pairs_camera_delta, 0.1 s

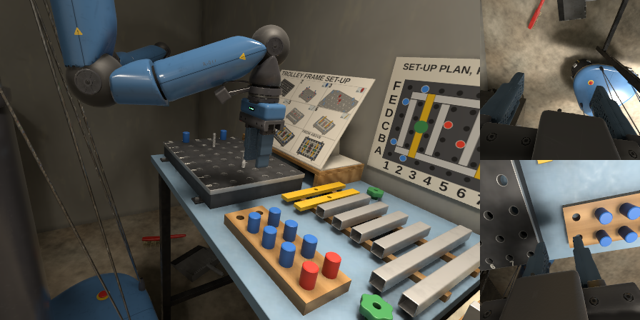R 35 -5 570, -9 93 35, 50 35 -79, 36. L -367 -274 1231, -9 94 34, 55 33 -77, 94. Base. Camera 331, 9 -94 -34

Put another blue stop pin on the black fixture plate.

R: position x=+28 y=+38 z=-38 rotation rx=-0.5 ry=+0.1 rz=-0.3 | L: position x=+0 y=+0 z=+0 rotation rx=+0.0 ry=+0.0 rz=+0.0
